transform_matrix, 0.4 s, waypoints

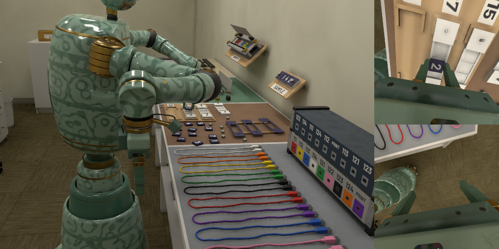R 159 -580 159, 0 0 -100, 0 -100 0, 110. L 423 339 46, -4 4 -100, 100 -1 -4, 35. Base. Camera 154 -1305 557, 15 93 -34, 99 -15 3
right matrix: 1.000 0.000 0.000 0.159 0.000 -1.000 0.000 -0.580 0.000 0.000 -1.000 0.159; gripper: 0.110
left matrix: 0.014 0.999 -0.042 0.423 0.999 -0.012 0.044 0.339 0.043 -0.043 -0.998 0.046; gripper: 0.035
base: 0.000 0.000 0.000

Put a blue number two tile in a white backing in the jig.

left matrix: 0.014 0.999 -0.039 0.425 0.999 -0.012 0.047 0.342 0.046 -0.039 -0.998 0.042; gripper: 0.027
base: 0.000 -0.001 0.001
